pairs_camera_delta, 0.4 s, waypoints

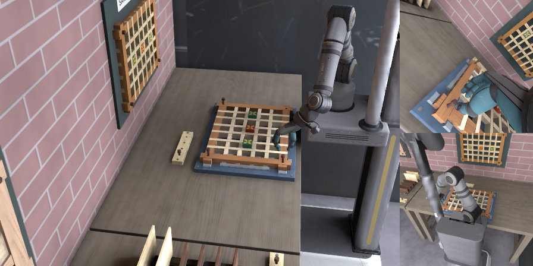R 306 54 1725, 2 84 54, -98 -8 16, 21, tips 12 23 104, 18 56 105, 3 56 105. Base. Camera 1072, -2 -84 -54

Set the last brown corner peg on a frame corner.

position x=+0 y=+1 z=-1 rotation rx=+0.1 ry=+0.0 rz=+0.0 grip=+1 thumb thumb_x=+0 thumb_y=+0 thumb_z=+0 index index_x=+0 index_y=+0 index_z=+0 middle middle_x=+0 middle_y=+0 middle_z=+0 | base forward=+0 left=+67 turn_left=+0.0
